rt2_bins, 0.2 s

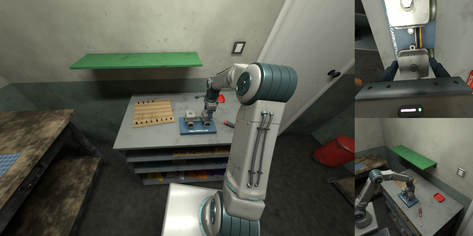R 586 40 125, 0 0 -100, 98 19 0, 80. Camera 3 161 671, 69 9 -72, 13 -99 0

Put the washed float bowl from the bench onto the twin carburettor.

0 128 128 128 128 128 128 57
